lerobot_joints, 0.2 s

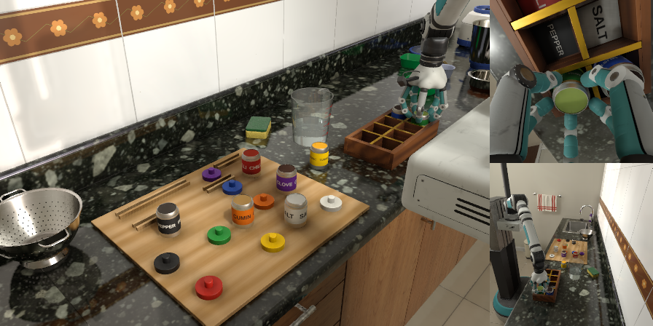R joints 53 66 67 0 47 19, 464 -528 922, 1 0 -100, 30 -95 0, 48, tips 0 -32 147, 30 -9 147, 19 26 147, -19 25 147, -30 -10 147. Torso joints 842. Base. Camera -30 664 1463, 63 -60 -50, -70 -71 -3
{"j1.pos": 52.7, "j2.pos": 65.6, "j3.pos": 66.9, "j4.pos": 0.5, "j5.pos": 47.2, "j6.pos": 19.4, "grip.pos": 30, "thumb_x.pos": 0.0, "thumb_y.pos": -31.7, "thumb_z.pos": 146.8, "index_x.pos": 30.2, "index_y.pos": -9.4, "index_z.pos": 146.5, "middle_x.pos": 18.6, "middle_y.pos": 25.8, "middle_z.pos": 146.6, "ring_x.pos": -19.4, "ring_y.pos": 25.4, "ring_z.pos": 147.0, "little_x.pos": -30.3, "little_y.pos": -10.2, "little_z.pos": 146.7, "t1.pos": 842.4, "forward.pos": 0.0, "left.pos": 0.0, "turn_left.pos": 0.0}

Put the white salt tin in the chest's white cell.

{"j1.pos": 52.3, "j2.pos": 62.7, "j3.pos": 70.0, "j4.pos": 0.5, "j5.pos": 47.1, "j6.pos": 19.8, "grip.pos": 35, "thumb_x.pos": 0.0, "thumb_y.pos": -36.3, "thumb_z.pos": 146.8, "index_x.pos": 33.4, "index_y.pos": -10.6, "index_z.pos": 146.5, "middle_x.pos": 20.9, "middle_y.pos": 28.1, "middle_z.pos": 146.5, "ring_x.pos": -20.8, "ring_y.pos": 28.6, "ring_z.pos": 147.0, "little_x.pos": -33.5, "little_y.pos": -10.9, "little_z.pos": 146.7, "t1.pos": 842.5, "forward.pos": 0.0, "left.pos": 0.0, "turn_left.pos": 0.0}
